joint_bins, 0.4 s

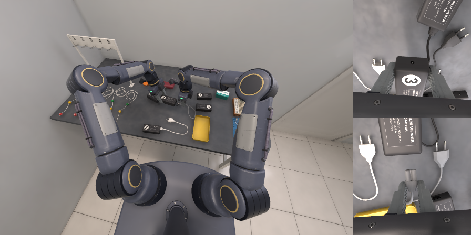R joints -15 56 20 73 -37 68 -29, 532 17 100, 0 1 -100, 97 -25 0, 17. L joints 13 50 23 72 -19 68 -94, 565 161 96, -9 -33 -94, 96 -27 0, 51. Torso joints 488. Camera 44 9 689, 54 6 -84, 11 -99 0

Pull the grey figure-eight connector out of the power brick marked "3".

139 117 137 150 120 122 85 18 131 136 125 135 125 114 127 27 128
